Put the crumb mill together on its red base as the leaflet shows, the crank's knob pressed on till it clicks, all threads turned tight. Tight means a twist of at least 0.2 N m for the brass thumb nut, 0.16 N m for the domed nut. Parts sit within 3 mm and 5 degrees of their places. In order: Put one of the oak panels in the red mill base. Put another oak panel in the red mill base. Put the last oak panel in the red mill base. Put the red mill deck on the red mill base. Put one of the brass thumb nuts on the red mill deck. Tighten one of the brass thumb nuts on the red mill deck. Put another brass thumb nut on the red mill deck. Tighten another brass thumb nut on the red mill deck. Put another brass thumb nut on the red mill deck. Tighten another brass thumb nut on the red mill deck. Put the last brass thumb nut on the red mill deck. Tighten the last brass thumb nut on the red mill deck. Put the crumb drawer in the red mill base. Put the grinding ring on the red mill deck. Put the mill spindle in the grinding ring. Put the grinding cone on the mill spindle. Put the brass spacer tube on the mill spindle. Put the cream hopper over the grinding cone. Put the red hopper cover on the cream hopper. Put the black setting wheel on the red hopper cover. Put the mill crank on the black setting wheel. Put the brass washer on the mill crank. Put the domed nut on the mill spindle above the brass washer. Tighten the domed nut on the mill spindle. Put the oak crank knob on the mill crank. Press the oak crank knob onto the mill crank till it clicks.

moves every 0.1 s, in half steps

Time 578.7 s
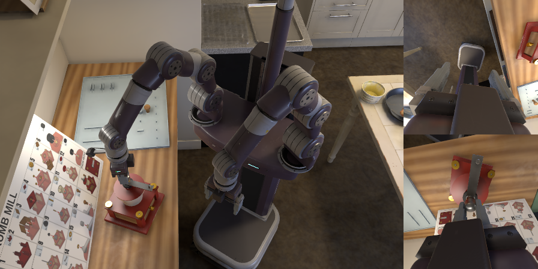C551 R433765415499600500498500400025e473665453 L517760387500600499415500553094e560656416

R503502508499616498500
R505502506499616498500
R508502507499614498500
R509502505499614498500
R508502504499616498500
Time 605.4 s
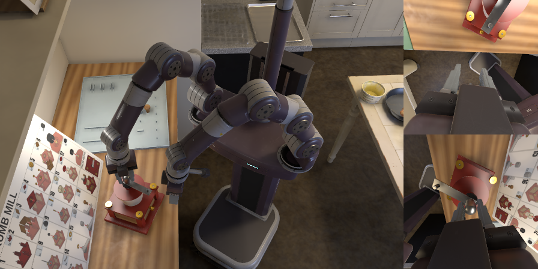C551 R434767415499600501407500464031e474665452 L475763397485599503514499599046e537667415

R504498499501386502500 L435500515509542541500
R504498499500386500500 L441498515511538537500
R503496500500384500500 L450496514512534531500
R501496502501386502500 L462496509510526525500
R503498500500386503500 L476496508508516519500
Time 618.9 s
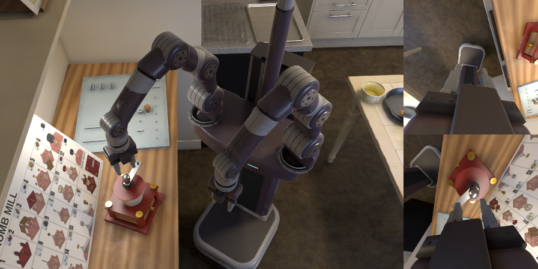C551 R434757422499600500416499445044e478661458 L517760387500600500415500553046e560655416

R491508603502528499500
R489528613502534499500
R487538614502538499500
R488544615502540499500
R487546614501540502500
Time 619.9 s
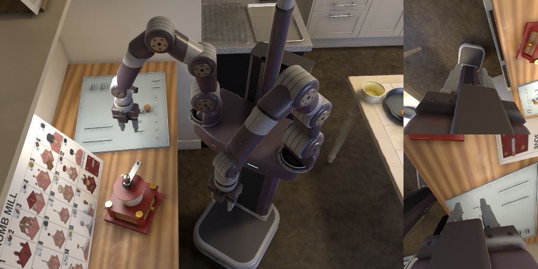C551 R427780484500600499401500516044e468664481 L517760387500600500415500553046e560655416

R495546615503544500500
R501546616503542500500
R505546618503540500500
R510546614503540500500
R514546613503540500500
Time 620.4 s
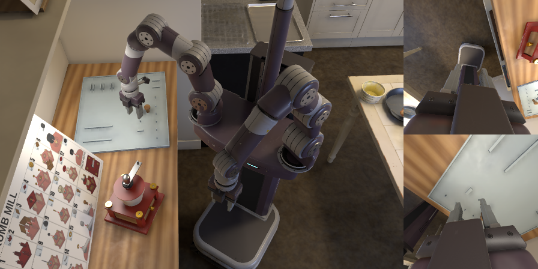C551 R427791512500600498413501550044e460673499 L517760387500600500415500553046e560655416

R521544608503536500500
R524542603503534500500
R526536589503530500500
R524528570504522499500
R518520549504516499500
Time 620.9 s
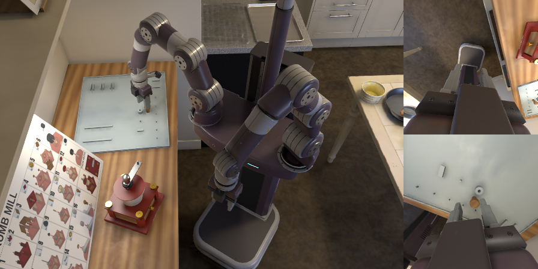C551 R433802537500600499431501572044e459683517 L517760387500600500415500553046e560655416

R509512528503510500500
R504504515
R504500505
hold
hold
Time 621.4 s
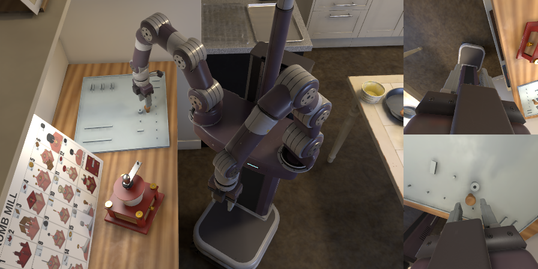C551 R434804541500600500434500575044e460685519 L517760387500600499415500553046e560655416

hold
hold
R500500497
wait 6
R503504500
R503510500
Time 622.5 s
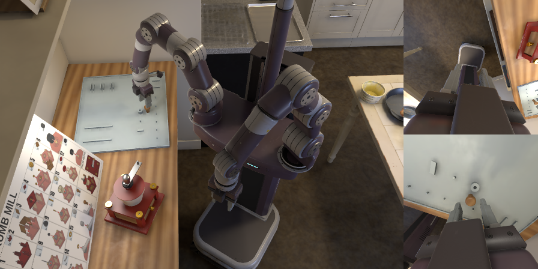C551 R434805541500600500434500575044e459685520 L517760387500600499415500553046e560655416

R506522501
R507532502
R504534502
R503528500
R502518499
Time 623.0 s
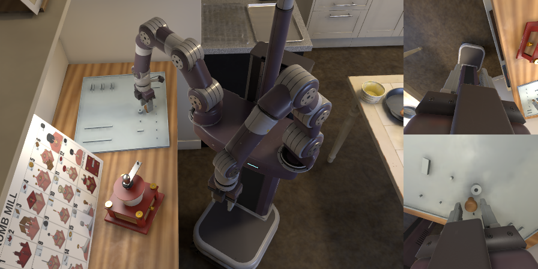C551 R435813542500600500434500575044e457692522 L517760387500600499415500553046e560655416

R502508499
hold
hold
hold
R502498499501500502460
R502498499501500502460
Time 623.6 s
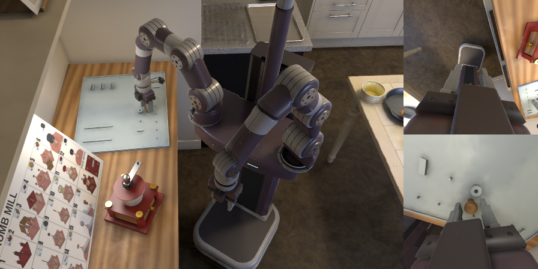C551 R435814542500600500434500575044e457693523 L517760387500600499415500553046e560655416

R502498499500500500460
R502498499500500500490
R502496499500500500490
R502492499500500500490
R500480497500498500500
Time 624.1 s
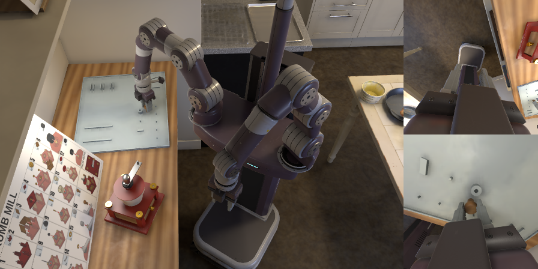C551 R435813542500600500434500575028e457692522 L517760387500600499415500553046e560655416

R499466493
R493456475500492500500
R482454448500484500500
R477452422500476500500
R481448403497470500500
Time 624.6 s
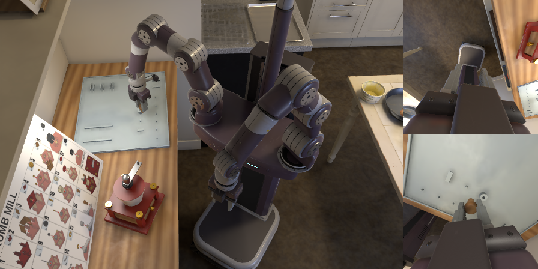C551 R431801529500600501424499565028e458682513 L517760387500600499415500553046e560655416

R491446393497468500500
R499444392497468500500
R505444392497466500500
R509444391497464500500
R511442390497462500500
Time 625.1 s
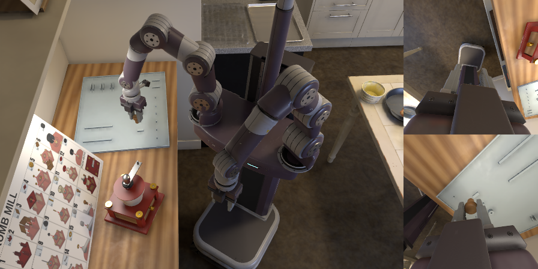C551 R431786499499600501407499537028e464669492 L517760387500600499415500553046e560655416

R514442391497460500500
R517442391498458497500
R518444392498458497500
R519444394496458498500
R523442393496456498500
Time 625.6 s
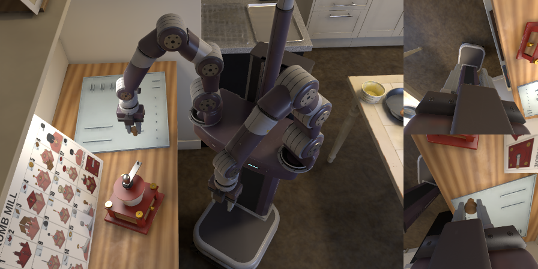C551 R435770470499600502400499498028e477659478 L517760387500600499415500553046e560655416

R523442393497456500500
R523442393497456500500
R526448396496458498500
R526458399496462498500
R523476412498466497500
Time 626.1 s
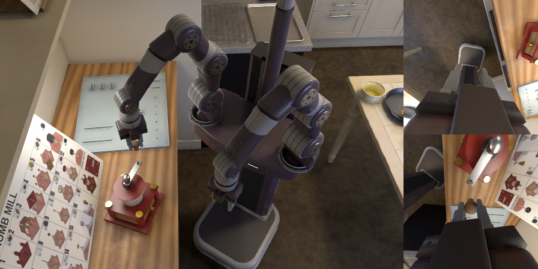C551 R440758444499600501407499463028e487655471 L517760387500600499415500553046e560655416

R518498428498472497500
R512510447497482500500
R507508469497490500500
R505502486
hold
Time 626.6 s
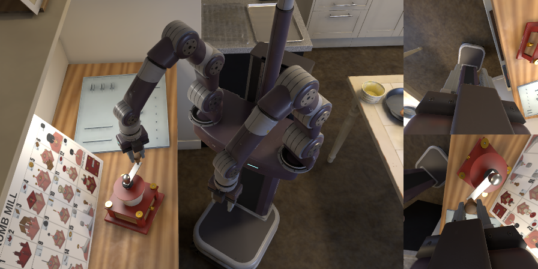C551 R443758432500600500414500449028e485657466 L517760387500600500415500553046e560655416

hold
R503498500500498500500
hold
hold
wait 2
R502498503
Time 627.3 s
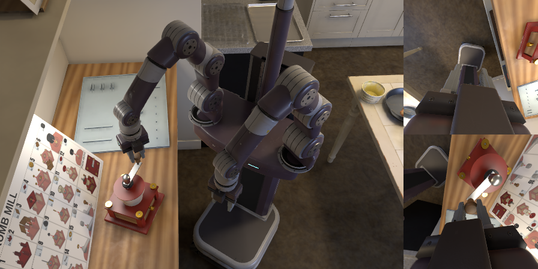C551 R443758432500600500415500448028e485657466 L517760387500600500415500553046e560655416

hold
hold
R501498502
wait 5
R501500502
R499504506497500500500
R497508510493500501500
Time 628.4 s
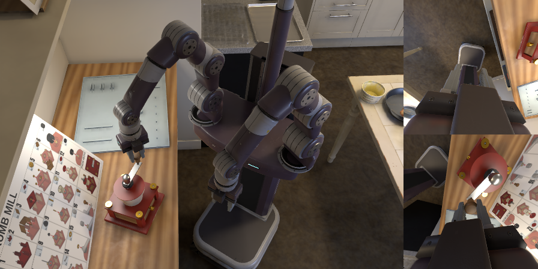C551 R443759432500600500415500448028e484657466 L517760387500600500415500553046e560655416

R497508512493502501500
R497506510496502501500
R499502506496500501500
R501502502
R501504502
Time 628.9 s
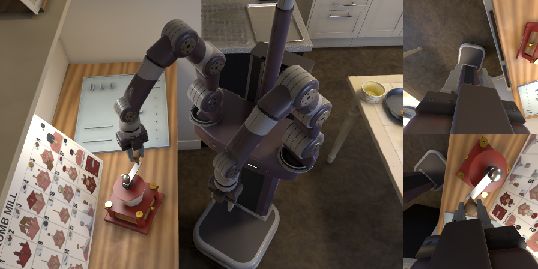C551 R442761434500600494414497449028e484657467 L517760387500600500415500553046e560655416

R503508500
R503512500
R503514500
R503512500
R503508500
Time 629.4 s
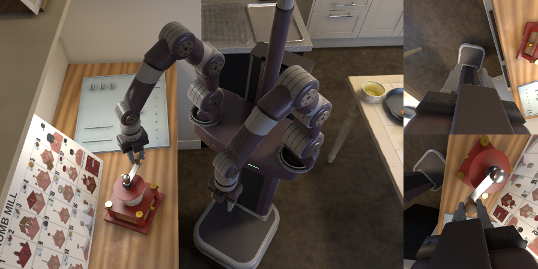C551 R442765434500600494414497449028e482658466 L517760387500600500415500553046e560655416

R501504502
hold
hold
R503498500500500500514
hold
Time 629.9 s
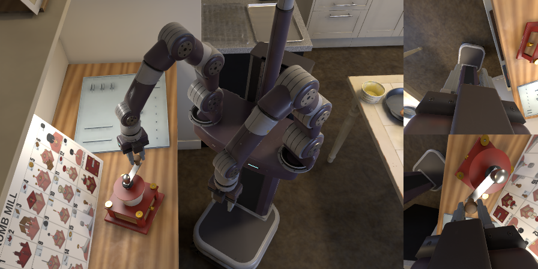C551 R442765434500600494414497449042e482658466 L517760387500600500415500553046e560655416

hold
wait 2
R501494502
R501490502
R502482503500500503500
R504476502499500506500
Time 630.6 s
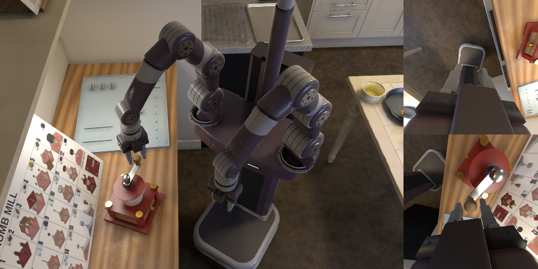C551 R441763434499600494414496449042e483658467 L517760387500600500415500553046e560655416

R504478502
R503486500498500501500
hold
hold
R501498502
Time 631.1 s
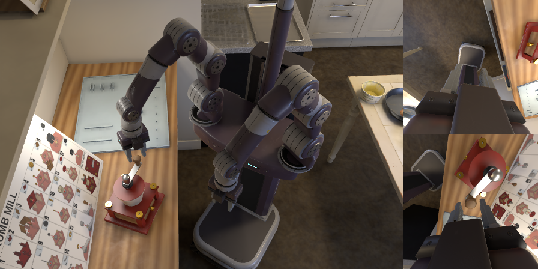C551 R442760434498600493414494449042e485656468 L517760387500600500415500553046e560655416

hold
R503498500500500500460
R503498500500500500460
R501498502500500500463
hold
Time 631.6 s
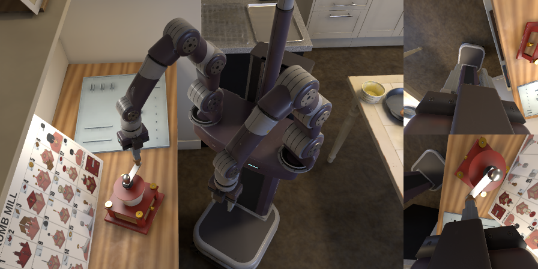C551 R442760434498600493414495449000e485656468 L517760387500600500415500553046e560655416

hold
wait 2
R503502500
R503506500
R502510503
R504514505498500501500
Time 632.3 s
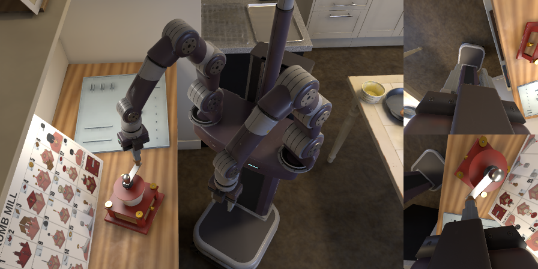C551 R442762435498600493414495449000e485657468 L517760387500600500415500553046e560655416

R504516505497500502500
R502518506497500502500
R501522504
R501522502497500500500
R500520500
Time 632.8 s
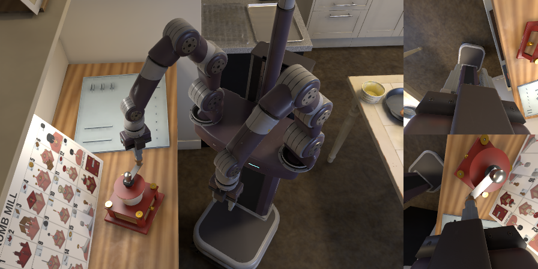C551 R443765436496599490414492449000e484657468 L518760387499600499415500553046e560655416

R499520498500500500500
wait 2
R499520496
hold
R499522496
hold
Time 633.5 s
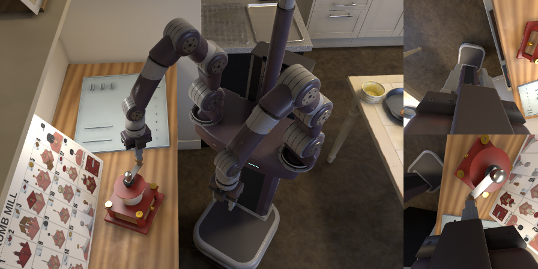C551 R443765437496599490415491449000e484657469 L518760387499600499415500553046e560655416

R498522494
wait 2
R498518494
R497514492
R497508492
R497500492
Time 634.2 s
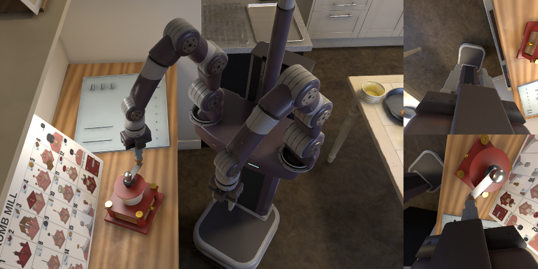C551 R443764436496599490414492449000e485657469 L518760387499600499415500553046e560656416

R498494494
R502490499
R501490502
R502492503
hold
